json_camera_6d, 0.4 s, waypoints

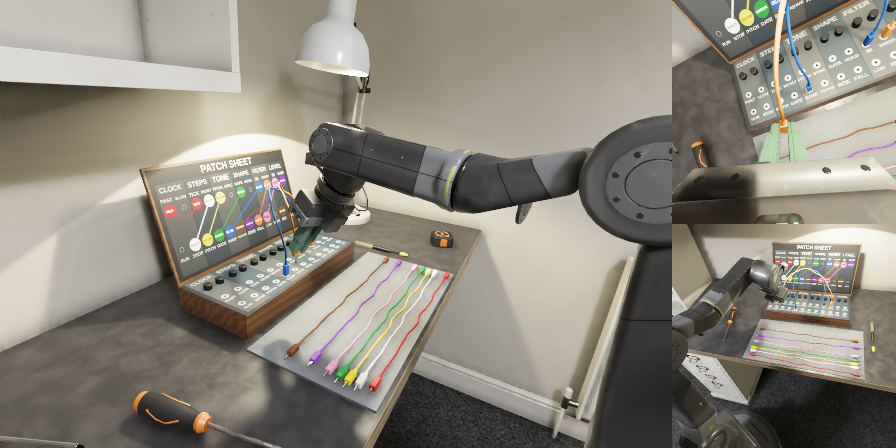R -71 41 688, -50 72 48, 67 -3 74, 10. Camera 1183, 5 -94 -33
{"arm": {"position": [-0.071, 0.041, 0.688], "rotation": [-0.548, -0.689, 0.474, 0.674, -0.028, 0.738], "gripper": 0.010}}

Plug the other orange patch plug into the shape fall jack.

{"arm": {"position": [-0.017, 0.050, 0.820], "rotation": [-0.557, -0.819, 0.139, 0.526, -0.218, 0.822], "gripper": 0.000}}
